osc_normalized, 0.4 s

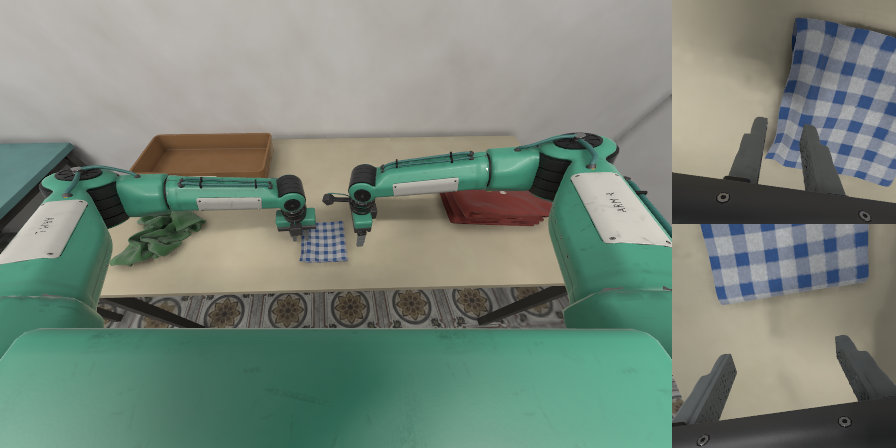R 521 -68 889, 0 -1 -100, 100 9 0, 85. L 512 116 861, 0 0 -100, 10 -100 0, 29. Base. Head 0 55. Camera 128 0 1486, 57 0 -82, 0 -100 0

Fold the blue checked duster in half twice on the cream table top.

[0.000, 0.000, 0.000, 0.000, 0.000, 0.000, -0.54, 0.034, -0.078, -0.105, -0.111, -0.008, -0.063, 0.01, 0.000, 0.000, 0.000, 0.000, 0.000]
